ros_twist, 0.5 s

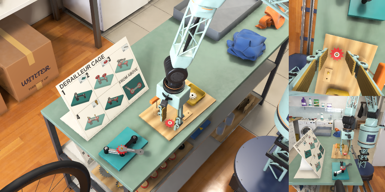R 523 -443 49, 0 0 -100, 4 -100 0, 64. Camera 1329 122 1385, -48 -43 -77, -68 74 1

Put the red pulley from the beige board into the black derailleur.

twist: {linear: {x: 0.000, y: 0.000, z: 0.000}, angular: {x: 0.00, y: 0.00, z: 0.00}}
gripper: {position: 0.036}
